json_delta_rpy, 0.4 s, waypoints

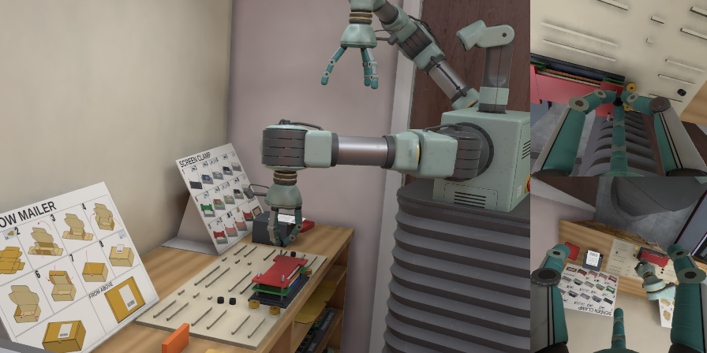R 381 2 512, 0 0 -100, 0 100 0, 142, tips 0 -82 147, 71 41 147, -71 41 147. L 458 216 107, 1 0 -100, 85 -53 1, 11, tips 0 13 147, 12 -7 147, -12 -7 146. Base. Camera -282 1517 577, 51 -84 -20, -85 -53 6

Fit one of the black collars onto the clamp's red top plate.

{"right": {"position": {"x": 1.1, "y": -0.2, "z": -0.4}, "rotation": {"roll": 0.0, "pitch": 0.1, "yaw": 0.0}}, "left": {"position": {"x": -7.0, "y": 3.5, "z": 1.7}, "rotation": {"roll": 0.2, "pitch": 0.5, "yaw": -0.1}, "grip": 0.00, "thumb": {"thumb_x": 0.0, "thumb_y": -4.7, "thumb_z": -2.2}, "index": {"index_x": -6.5, "index_y": 3.5, "index_z": -3.4}, "middle": {"middle_x": 6.4, "middle_y": 3.2, "middle_z": -3.2}}, "base": {"forward": 0.1, "left": 0.1, "turn_left": 0.0}}
